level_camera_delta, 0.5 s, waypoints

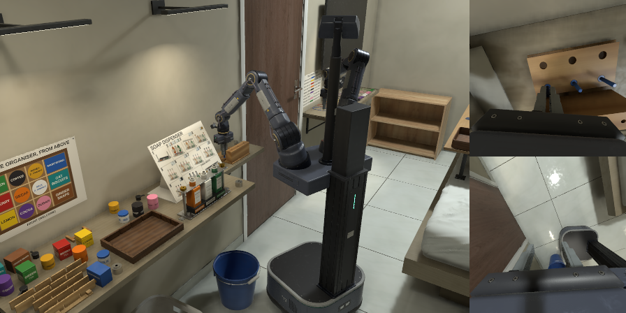R 580 786 2449, 0 100 0, 59 0 -80, 55. L -83 937 2128, 1 100 0, 77 -1 64, 6. Base. Camera 982, -1 41 91, 100 2 0

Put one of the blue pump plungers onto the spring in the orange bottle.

R500500500 L500414495500500500494 B500500500
